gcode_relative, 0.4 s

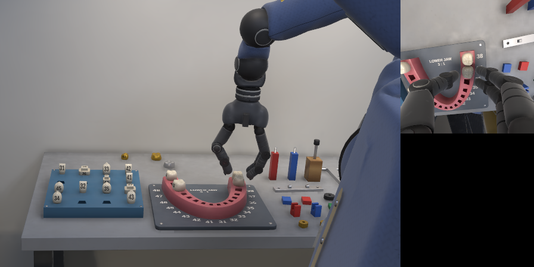R 412 -651 885, 2 0 -100, -97 -26 -2, 34, tips 0 -29 177, 15 27 178, -15 28 179. Base. Camera 94 777 1420, 27 -92 -30, -95 -31 7

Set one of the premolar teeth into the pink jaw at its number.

G91 G1 X0.6 Y0.4 Z9.4 A0.0 B0.0 C0.0 S35.2
